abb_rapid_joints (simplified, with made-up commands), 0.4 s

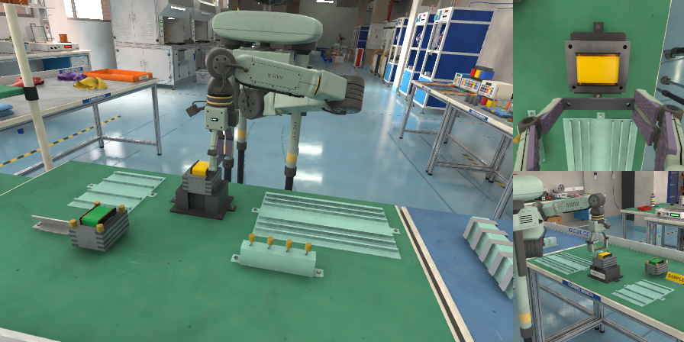R joints -59 103 70 123 68 99 22, 598 -35 147, 0 -1 -100, -100 -1 0, 95. Torso joints 613. Base. Camera 1325 186 466, -90 -14 -42, -18 98 6
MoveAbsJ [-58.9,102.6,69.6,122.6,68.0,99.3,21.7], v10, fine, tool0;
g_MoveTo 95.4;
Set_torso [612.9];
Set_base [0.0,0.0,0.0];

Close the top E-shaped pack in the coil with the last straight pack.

MoveAbsJ [-58.5,101.4,72.4,123.9,70.5,97.8,21.1], v60, fine, tool0;
g_MoveTo 85.7;
